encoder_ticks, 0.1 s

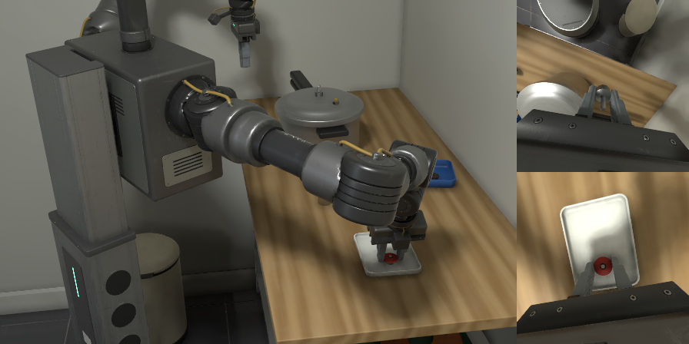R joints 106 90 -123 121 -58 1 -120, 360 -462 845, 18 29 -94, 86 -52 0, 32. L joints 132 29 -119 110 -72 32 143, 490 232 1084, 0 -1 -100, 40 92 0, 25. Torso joints 699. Base. Camera -587 -1302 1702, 52 72 -46, 80 -60 -4
3255,3067,652,3424,1388,2064,686,32,3550,2383,696,3295,1232,2410,3671,25,699,0,0,2048

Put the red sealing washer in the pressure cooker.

3270,3074,672,3434,1357,2075,698,29,3551,2383,697,3296,1232,2410,3671,0,699,0,0,2048
